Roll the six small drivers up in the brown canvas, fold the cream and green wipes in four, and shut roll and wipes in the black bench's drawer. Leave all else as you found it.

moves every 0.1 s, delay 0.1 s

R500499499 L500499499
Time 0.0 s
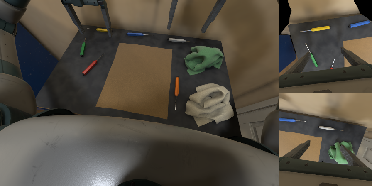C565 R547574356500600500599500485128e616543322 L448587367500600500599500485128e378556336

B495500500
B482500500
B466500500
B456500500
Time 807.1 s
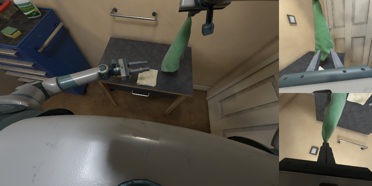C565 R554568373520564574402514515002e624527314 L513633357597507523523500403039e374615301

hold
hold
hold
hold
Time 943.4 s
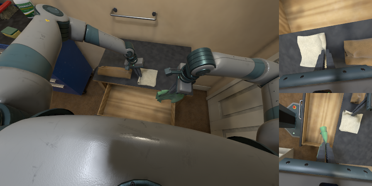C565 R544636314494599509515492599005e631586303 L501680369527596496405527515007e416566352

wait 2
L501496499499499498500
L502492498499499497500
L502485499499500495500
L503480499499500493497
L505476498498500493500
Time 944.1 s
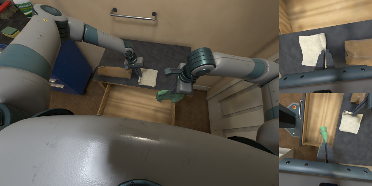C565 R544636314494599509515492599005e630586303 L501678369530595496406530514006e414566351

L508474498498500494500
L512474497499500496500
L514474496e505488503
L516474497e508485504
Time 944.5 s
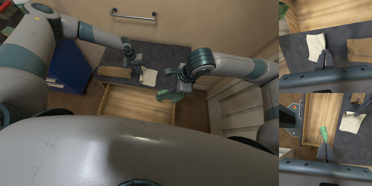C565 R544635314494599509515492599005e631586303 L505669369537593494408537514005e410563351

L517474497500500500505e512484505
L516474496500500502500
L515474496501500504500
L512474497501500506500
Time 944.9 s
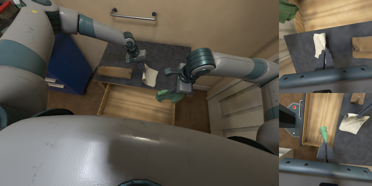C565 R544636314494599509515492599005e630586303 L509662368536593494408537514005e413558352

L511475498501500508500
L509476498501500510500
L509476497501500511500
L507476498502498511500
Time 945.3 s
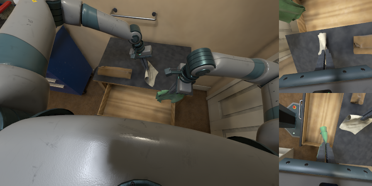C565 R544636314494599509515492599005e630586303 L514653367527596495405527514005e422549355

L505476499501495510500e525474502
L501479499501492508500
L498481500500489506500
L496483501500487505500
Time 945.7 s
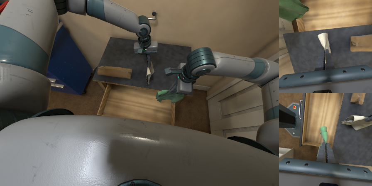C565 R544635314494599509515492599005e630585304 L515645367517598497402518510005e428541355

L494485501500486504500
L494486501500486503500
L494487501500486503500
L495488501500486503500
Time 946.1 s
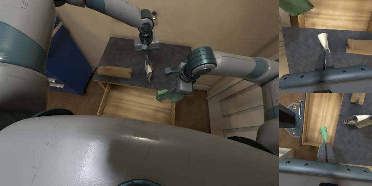C565 R544635314494599509515492599005e630585304 L514639368512599500401512492005e430535355

L495489501500485503500
L495492501499484502500e504493500
L495494502499484501500e503494500
L495496503499483501500e501496500
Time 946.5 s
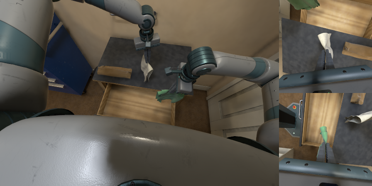C565 R544635314494599509515492599005e630585304 L512637369509600501404509475005e430532354

R500500500 L496498503499483500500e500499500
R500499505 L496499503499482500500e499500500
R501499512 L496499503499482500500e499501500
R502499522 L496499503499482500500e499501500
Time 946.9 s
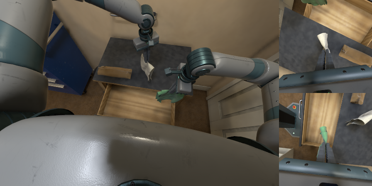C565 R544636315494599509515492599005e630585303 L511637370508600502411508456005e430532354

R503499529 L496499503499483500500e500500500
R504499533 L496499503498483499500e500500500
R504499535500501500500 L496499502498483499500
R504499535 L495499502499482500500
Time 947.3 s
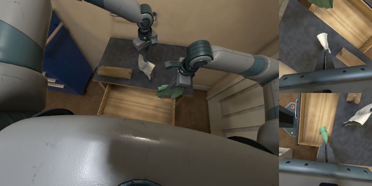C565 R546636325494599509515492599005e631583304 L510637371508600502422508438005e430531354

R503499535499500500500 L495499502499482500500
R503499534 L495499503499482500500
R503499535 L496499503499483500500
R504498535500500501500 L496499503499483500500
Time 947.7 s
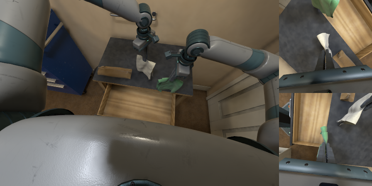C565 R547636335494600507515494599005e630582305 L509637372508600502434507425005e429531354

R504498535 L496499503499483500500e501499500
R504499535 L496499503498482500500e501499500
R504499535500500500500 L496499502498482500500e501499500
R504499535 L496499502499482500500
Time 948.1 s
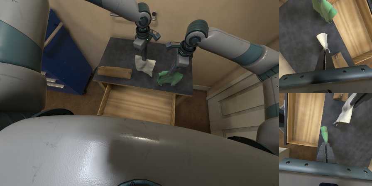C565 R548636349493600506515495599005e628580308 L507637374508600502453505412005e429530354

R503498535499500500500 L496499503499482500500
R503499535 L496499503499482499500
R503499533 L496499503499483499500
R503499528 L496499502499486500500
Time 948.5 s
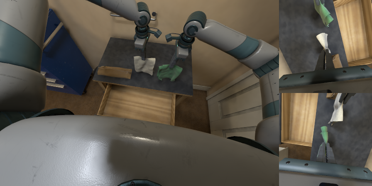C565 R549636360493600505515496599005e625579311 L506637375508600502471504405005e429529353

R503498521 L497499501499489500500
R501498512
hold
hold
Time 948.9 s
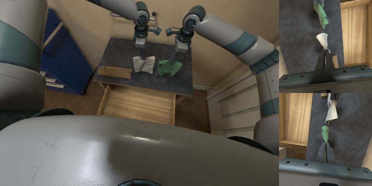C565 R551636368493600505515496599005e622578313 L506637376508600502484503401005e428529353

hold
hold
hold
hold
